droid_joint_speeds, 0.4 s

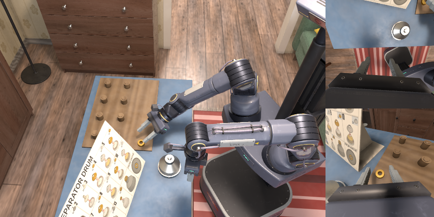R joints -51 55 -67 115 140 30 59, 592 -192 73, 81 2 -59, 2 -100 1, 54. L joints -20 32 1 66 -19 89 167, 522 124 234, 0 0 -100, -58 -82 0, 56. Torso joints 438. Base. Camera 816 534 1213, -25 -57 -78, -91 41 0

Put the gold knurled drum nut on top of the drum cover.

[0.03, 0.06, 0.01, -0.01, 0.05, 0.04, -0.01, 0.51, 0.00, 0.00, 0.00, 0.00, 0.00, 0.00, 0.00, 0.49, 0.000, 0.000, 0.000, 0.000]
